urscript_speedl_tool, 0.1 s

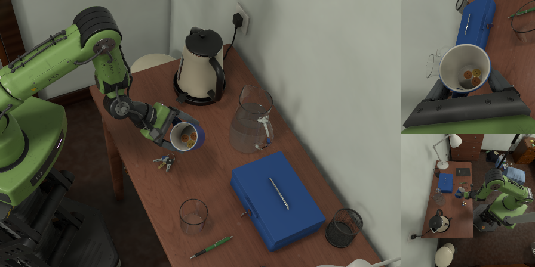R 51 1213 826, 82 58 1, -43 61 -66, 79. Camera 1409, 6 82 57, 100 -7 0

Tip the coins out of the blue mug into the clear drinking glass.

speedl(in_tool([0.193, 0.074, 0.110, 0.11, 0.22, 0.46]), a=5)
rq_move(65)
